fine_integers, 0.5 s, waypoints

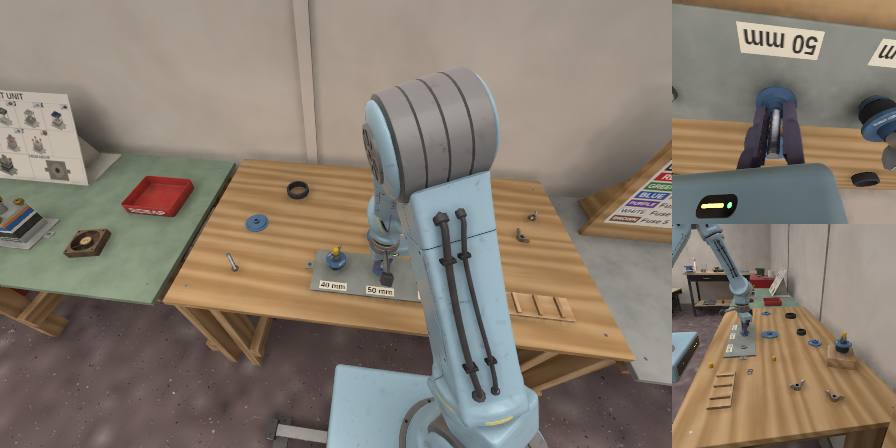R 418 132 41, -1 0 -100, -31 95 1, 16. Base. Camera 17 194 653, 65 8 -76, 12 -99 0
41838,13158,4101,4854,-30968,-83,1642,0,0,0

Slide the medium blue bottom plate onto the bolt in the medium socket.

41838,13158,3601,4850,-30972,-81,2864,4,-17,0
